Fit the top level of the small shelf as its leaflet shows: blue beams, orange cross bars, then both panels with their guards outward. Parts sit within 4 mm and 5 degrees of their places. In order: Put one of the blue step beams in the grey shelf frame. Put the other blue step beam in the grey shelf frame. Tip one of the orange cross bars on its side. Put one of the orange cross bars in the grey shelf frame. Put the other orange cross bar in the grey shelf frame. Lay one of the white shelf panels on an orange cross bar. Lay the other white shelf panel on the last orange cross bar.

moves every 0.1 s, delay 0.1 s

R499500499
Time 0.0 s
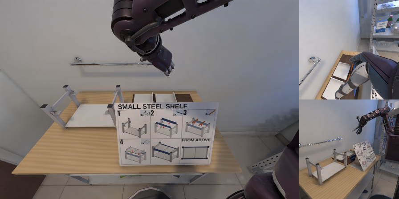C542 R504535341476565572595530506080t513490603i518589604m503590605r489590602l476588586e544482272

B499497504
B495489513
B490477525
B486466538
B482456549
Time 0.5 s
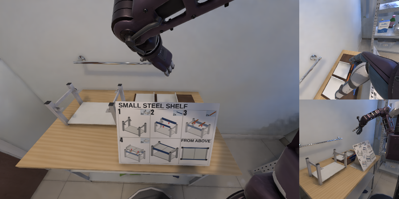C542 R505535341476565572595529506080t513490603i518589604m503590605r489590602l476588586e545482272

B479448558
B477442565
B477439568
B476437570
B477438568
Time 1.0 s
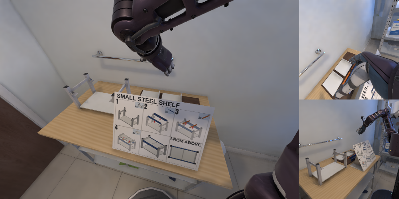C542 R505535341476565572595530506080t513490603i518589604m503590605r489590602l476588586e544482273

B477441565
B479447559
B482456550
B487466538
B490477527
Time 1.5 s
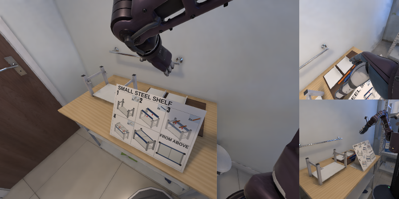C542 R504535341475565572595530506080t513490603i518589604m503590605r489590602l476588586e542482272

B495489514
hold
hold
hold
hold
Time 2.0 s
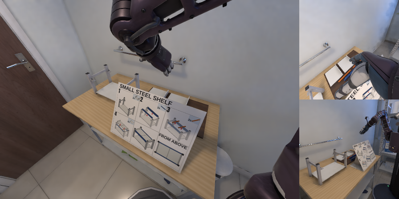C542 R504535341476565572595529506080t513490603i518589604m503590605r489590602l476588586e544482272

hold
hold
hold
hold
R498500499500500501500
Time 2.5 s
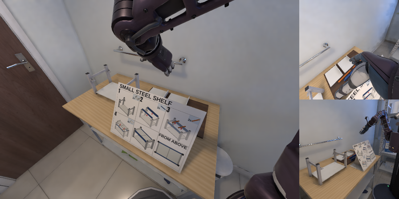C542 R505535341475565572595530506080t513490603i518589604m503590605r489590602l476588586e544482272

R495500498499500504500
R490499496498499509500
R484498494496498516500e510501499
R477495492495497523500e514501499
R470492489493497529500e517502499
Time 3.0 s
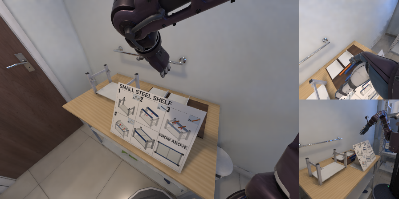C542 R497534339458561568585552506080t513490603i518589604m503590605r489590602l476588586e548482272

R464488486491496534500e521504501
R459484482489493539500e524506503
R456483479487491541500e526509506
R455487478485488541500e524512511
R456496479484485538500e520515516
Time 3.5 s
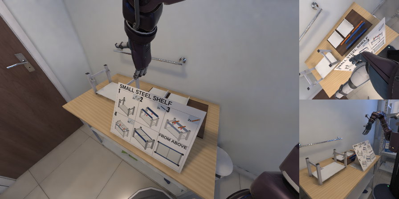C542 R478527330422536552542591499080t513490603i518589604m503590605r490590602l476588586e558485274

R460506481485485535500e517517521
R466512485487487534500e515520525
R473511493488492535500e515522527
R483501506490501536500e515523526
R494486523492511535500e515522520
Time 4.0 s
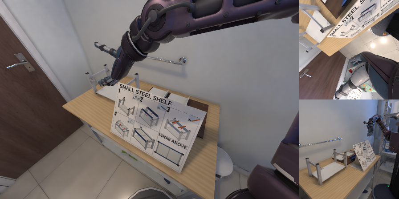C542 R462529325407493535485597481080t513490603i518589604m503590605r489590602l476588586e564494285

R506470538494519532500e515518513
R518461549494525528500e514514507
R529459554493528525500e514510503
R539465555491530522500e514509501
R547473554489531519500e514509501
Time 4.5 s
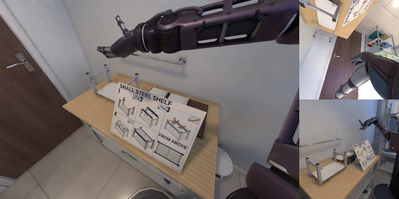C542 R476509352445461574433574490080t513490603i518589604m503590605r489590602l476588586e571500288

R552484551486532515500e513509500
R555496544483530511500e512509500
R555506537480528508500e512509500
R553514528478525506500e512509500
R548521518476520504500e511509500
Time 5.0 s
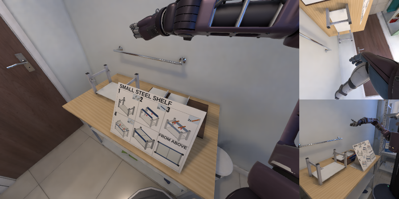C542 R502510372488479597421562504080t513490603i518589604m503590605r489590602l476588586e577505288

R542525510474516503500e511508499
R537526502472512503500
R532526496471509505500
R529525490469507508500
R530523485467507511500
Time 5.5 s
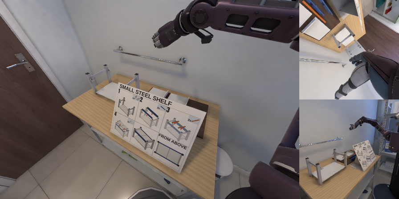C542 R521524373507526596417555492080t513490603i518589604m503590605r489590602l476588586e582509288

R531520481466507513500e514518501
R530515479467507515500e515520501
R527511478470506514500e513519502
R523507478474505513500e512516501
R519505479478504511500e510514500
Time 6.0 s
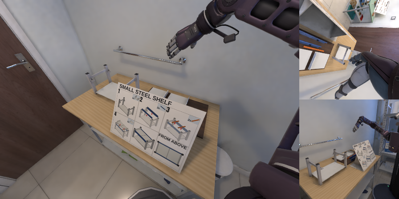C542 R535533362504572569406526478080t513490603i518589604m503590605r489590602l476588586e589518288

R515502483483502509500e508511499
R512501486487501506500e506509499
R508500489491500504500
R504500493494501502500
hold
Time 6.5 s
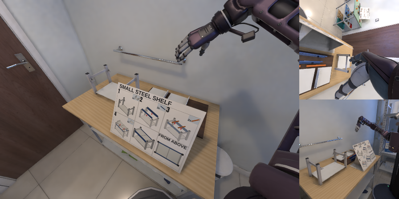C542 R541534355497585553404511476080t513490603i518589604m503590605r489590602l476588586e591522288

R499499499
R499500499500500500500
hold
hold
hold
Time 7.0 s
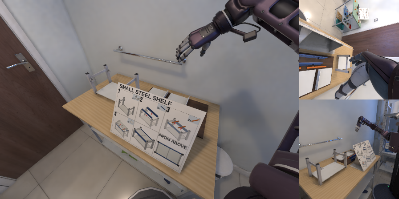C542 R541534355497585552403511476080t513490603i518589604m503590605r489590602l476588586e591522288

hold
R498499499
hold
R498498499
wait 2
R499500499
R499512499500495499500t500511501i500489501m500488500r500488500l500491504
R499533499501488497500i500488501
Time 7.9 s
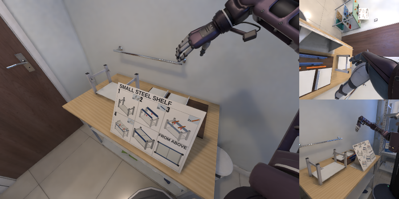C542 R540535355496585552404511474080t513492604i518586605m503587605r490587602l476586587e591522288

R500551499501481495500t500514500i500487500m500488500r500489500l500493503
R501558500501479494500t500511500i500489500m500488500r500489500l500492503
R500560499501478494500t500513500i500488500m500488500r500488500l501482502e504521506
R499559499502479494500t500514500i500488500m500488500r500488500e502519506
R499558498503478494500t500504500i500499500m500499500r500494500l500495500e501518506
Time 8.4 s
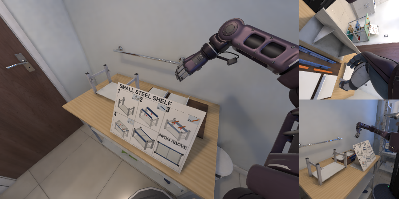C542 R540562355486585551419520445039t513513605i518565605m503566605r490567602l477564592e594533291

R500558499503478494500t501516497i500492499m500496499r500494500l500499500e499520508
R500559499503478495500t500503500i500496500m500495500l500499500e498521509
R500558499503479495500m500495500e496520510
R500557499504480495500t500501500i500498500m500499500r500498500e496518508
R500556499504480496500t501518495i500490498m500496499e494517509
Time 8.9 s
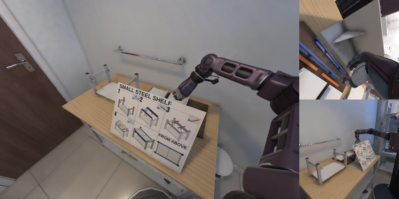C542 R540591355475584549446530421027t513520604i518559605m503561605r490561602l477562592e592542296

R500552499504483497500t500499500i500501500m500499500
R500546499503486498500i500503500
R500532499502491498500i500505501
R500516499
hold
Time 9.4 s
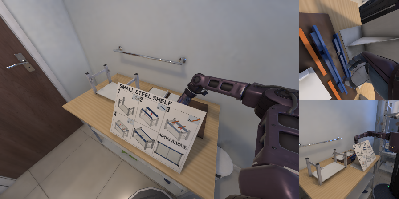C542 R541611355468583546465535413027t513520604i518559605m503560605r490560602l477562592e590549299

R499499499501500500500
R499499499
hold
R499501499
R500512502
R501524504
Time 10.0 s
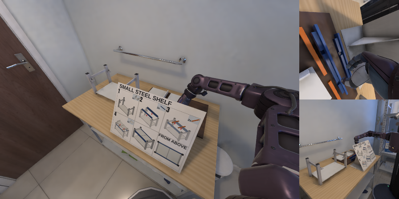C542 R540611355468582547465536414027t513519604i518559605m503560605r490560602l477562592e590550299

R500529503
R500527501
R500522500e495507505
R500518499e497505502
R499510499
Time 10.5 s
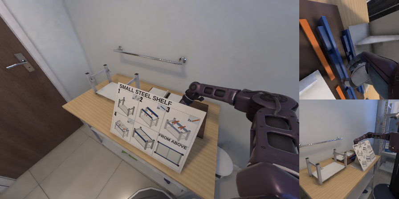C542 R541624356468582547465536413027t513519604i518559605m503560605r490560602l477562592e587555302

hold
hold
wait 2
Rt500504500i500495500m500495500r500495500l500495500
hold
Rt500504500i500494500m500495500r500494500l500495500
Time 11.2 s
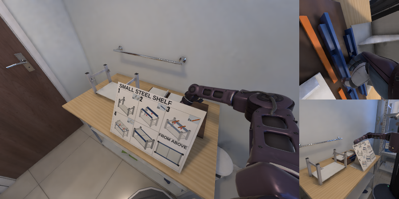C542 R541625356468582547465536414023t513521604i518557606m503557605r490557602l477560592e587555302

Rt500503500i500494500m500495500r500494500l500495500
Rt500503500i500494500m500495500r500494500l500495500
Rt500503500i500494500m500495500r500494500l500495500
Rt500503500i500500499m500495500r500494500l500495500
Rt500504500m500495500r500494500l500495500
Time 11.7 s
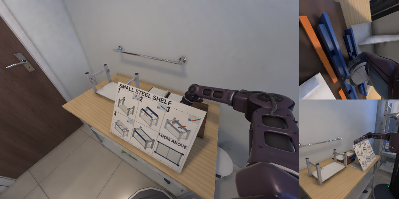C542 R541625356468582547465536414010t513526604i518549606m503549605r490547603l477551592e587555302

Rt500504500m500495500r500495500l500495500
Rt500502500m500495500l500494500
Rt500508498i500496499m500499499r500500499l500497500
Rt502523490i499488496m500495496
Rt505535480i499482492m501491494r500501500
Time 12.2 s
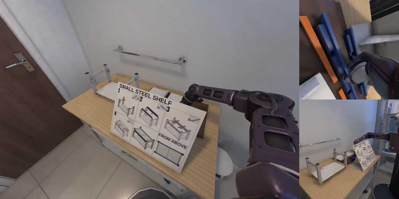C542 R541625356468582547465536414004t513530604i517549604m503546605r490543602l477545592e587555302

R499500499t505535478i499481491m501489493
R499500499i499480490m501487493r500499500l500499500
Rt505534479
hold
R499499499
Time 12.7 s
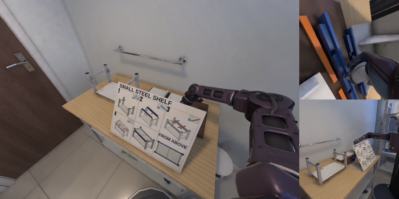C542 R541625356468582547465536414002t513532603i518549604m501545605r490543602l477544592e587555302

R499497499
R500492500
R500487500
R499481499
R499479498t503533479i498478489
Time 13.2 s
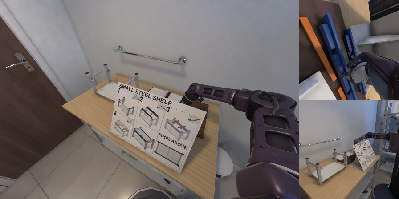C542 R541621356468582547465536414001t514533603i518549605m501545605r490542602l477544592e588554301

R499484499
R499492499
R499498499
hold
Rt502532480m503487493
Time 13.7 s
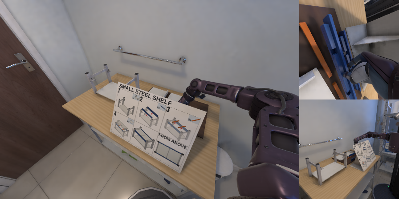C542 R541617356468582547465536414001t514533603i518549605m501545605r490542602l477544592e588552300

hold
Rt504532481
Rm499485491
Rt502532480m498484490
Rt501532480
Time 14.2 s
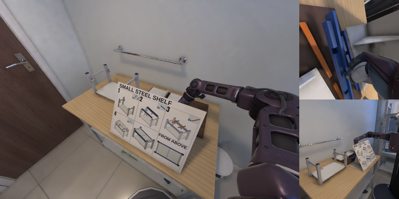C542 R541617356468582547465536414001t516533603i518549605m505545605r490542602l477544592e588552300

Rt500532480i499479490m500486492
hold
hold
hold
hold
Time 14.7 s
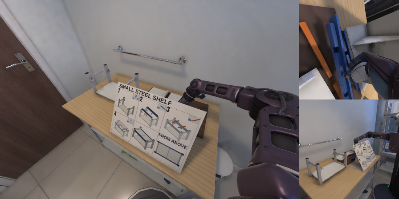C542 R541617356468582547465536414001t516533603i516549605m505545605r490542602l477544592e588552300

hold
R499497499e500496500
R499493499e499493501
R499487499e500487500
R500481498e501482499
R500474499e501477499
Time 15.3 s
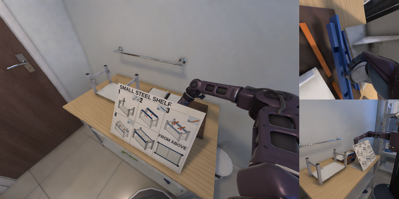C542 R541618356468582547465536414001t516533603i516549605m505545605r490542602l477544592e588551300

R499470499e501475499
R499473499e501477500
R499473499e501476500
R500474498e501475499
R499474498e501475499
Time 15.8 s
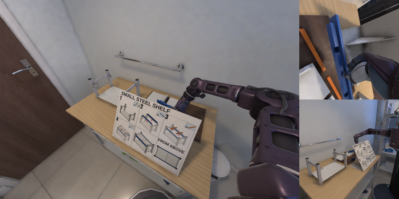C542 R541616356468582547465536414001t516533603i516549605m505545605r490542602l477544592e588552300

R499475498e501476499
R499475499e500476500
R499474499e500475500
R499474499e500475500
R499474499e500475500
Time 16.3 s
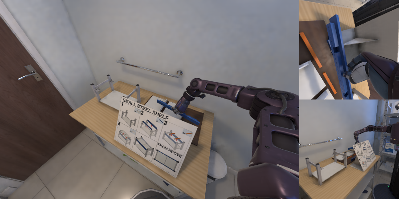C542 R541616356468582547465536414001t516533603i516549605m505545605r490542602l477544592e588550300

R500475499e500475500
R499473498e501475499
R499475498e501477500
R499476498e501477499
R500480499e499478501
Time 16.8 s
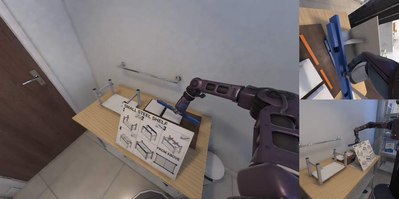C542 R541616356468582547465536414001t516533603i516549605m505545605r490542602l477544592e588551300

R499484499e500482500
R499491499e499489501
Re500496500
hold
hold
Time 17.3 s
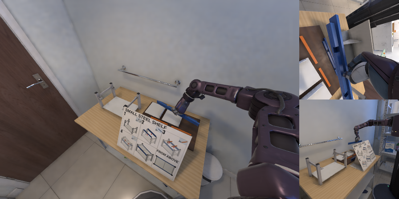C542 R541618356468582547465536414001t516533603i516549605m505545605r490542602l477544592e588552301

hold
hold
B501501501
B506505506
B515512514
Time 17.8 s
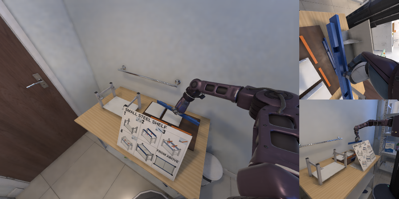C542 R540618356468582547465536414001t516533603i516549605m505545605r490542602l477544592e587552301

B525520524
B534528534
B541535541
B547540547
R498499500 B549542549
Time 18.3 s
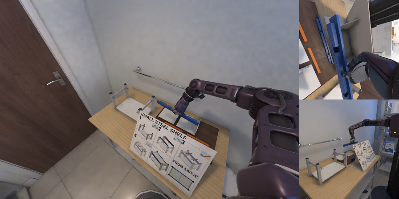C542 R540618356468582547465536414001t516533603i516549605m505545605r490542602l477544592e592552296

B550544552
B548542550
B546540547
B542535541
B534528534
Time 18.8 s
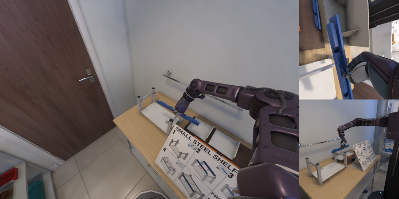C542 R541618356468582547465536413001t516533603i516549605m505545605r490542602l477544592e589551300

B525521525
B515513515
hold
hold
hold
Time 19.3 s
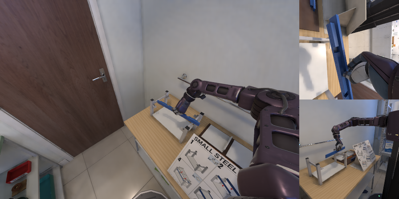C542 R541617356468582547465536414001t516533603i516549605m505545605r490542602l477544592e589551300

hold
hold
hold
hold
hold
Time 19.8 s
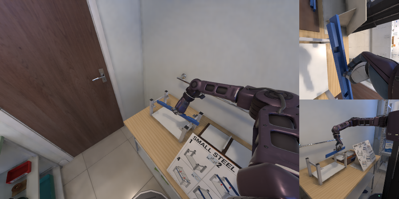C542 R541618356468582547465536414001t516533603i516549605m505545605r490542602l477544592e588552300

hold
hold
hold
R484500509496506503500
R470501519493512505500
R465506522492513506500
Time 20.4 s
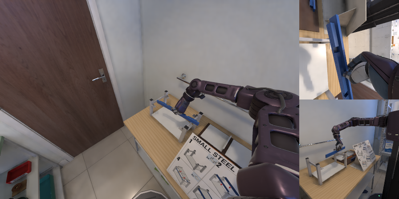C542 R535618360469583545457530415001t516533603i516549605m505545605r490542602l477544592e583553305

R471509518494511505500
R484507509496507504500
R494502502
hold
hold
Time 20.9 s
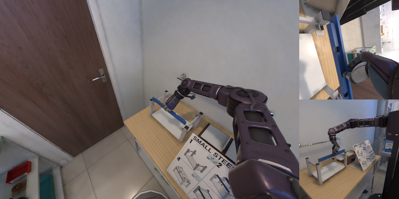C542 R529621365469585543447522418001t516533603i516549605m505545605r490542602l477544592e577557309

hold
hold
R499500499
R499501499
R499503500500499500500
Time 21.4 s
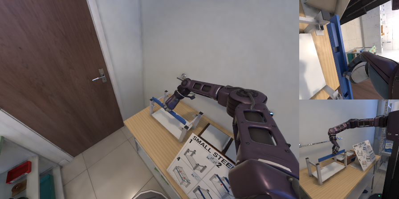C542 R528621365469585543447522418001t516533603i516549605m505545605r490542602l477544592e576557309

R499505500
R499505499
R499504498
R500503497
R499503498
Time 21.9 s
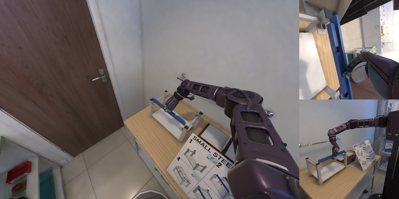C542 R528624365468585543448522418001t516533603i516549605m505545605r490542602l477544592e576559309

R499503499
R497503500
R498503500
R498503500
R499504499
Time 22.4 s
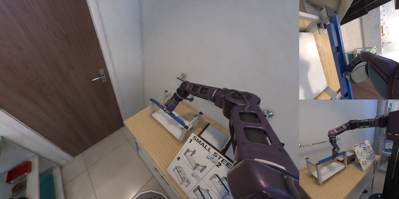C542 R528626365468585543448522418001t516533603i516549605m505545605r490542602l477544592e574560310

R499505499
R499505500e498501501
R499505500e497501502
R498505500e496501503
R498506500
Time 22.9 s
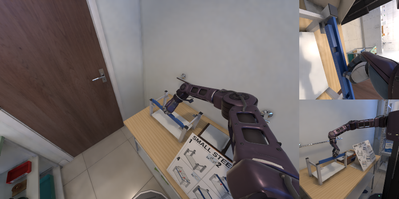C542 R528629365468585543448522418001t516533603i516549605m505545605r490542602l477544592e574561310

R498505500
R498505500
R498505500
R498505500
R498506500
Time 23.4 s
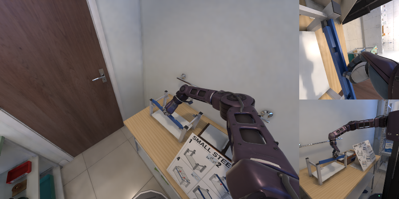C542 R528632365468584543448522418001t516533603i516549605m505545605r490542602l477544592e573563310

R499504501
R499503501
hold
R497500499
R497500498
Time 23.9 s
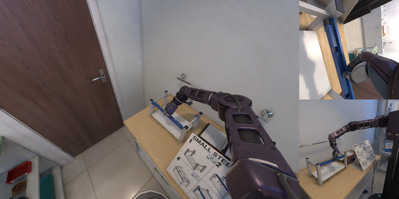C542 R529634365468585543448522418001t516533603i516549605m505545605r490542602l477544592e572564310

R497501498
R498502499e500506500
R499503500e499508500
R499504500
R499505500
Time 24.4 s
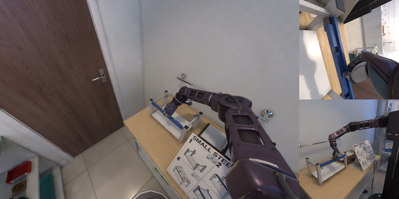C542 R528635365468585543448522418001t516533603i516549605m505545605r490542602l477544592e572566310

R499503500
hold
hold
R499500499t502527485i500482492m499488493
Rt500512495i500492497m500495497
